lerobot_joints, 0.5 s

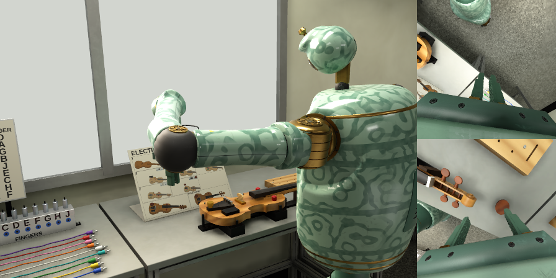R joints 72 101 -88 96 -111 82 -47, 291 -605 151, -1 0 -100, 32 -95 0, 76. L joints 104 63 -87 114 140 -122 98, 419 300 314, 0 0 -100, -7 100 0, 13. Torso joints 371. Base. Camera -299 1100 684, 58 -78 -23, -81 -59 -3
{"right_j1.pos": 71.9, "right_j2.pos": 100.6, "right_j3.pos": -88.1, "right_j4.pos": 96.1, "right_j5.pos": -111.3, "right_j6.pos": 81.7, "right_j7.pos": -46.7, "right_grip.pos": 69, "left_j1.pos": 104.0, "left_j2.pos": 62.7, "left_j3.pos": -87.0, "left_j4.pos": 113.7, "left_j5.pos": 140.0, "left_j6.pos": -121.6, "left_j7.pos": 97.6, "left_grip.pos": 12, "t1.pos": 371.3, "forward.pos": 0.0, "left.pos": 0.0, "turn_left.pos": 0.0}

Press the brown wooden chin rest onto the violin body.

{"right_j1.pos": 69.7, "right_j2.pos": 94.7, "right_j3.pos": -99.0, "right_j4.pos": 77.6, "right_j5.pos": -98.4, "right_j6.pos": 67.3, "right_j7.pos": -36.9, "right_grip.pos": 69, "left_j1.pos": 103.9, "left_j2.pos": 62.7, "left_j3.pos": -87.0, "left_j4.pos": 113.8, "left_j5.pos": 139.9, "left_j6.pos": -121.5, "left_j7.pos": 97.6, "left_grip.pos": 12, "t1.pos": 371.6, "forward.pos": 0.0, "left.pos": 0.1, "turn_left.pos": 0.0}
